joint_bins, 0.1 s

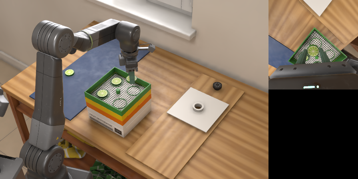R joints 15 30 78 0 71 51, 525 -189 204, 1 0 -100, -91 -40 -1, 44. Torso joints 469. Base. Camera -714 -621 1352, 69 24 -68, 28 -96 -4

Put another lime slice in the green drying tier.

129 131 132 128 121 127 96 128 128 128 128
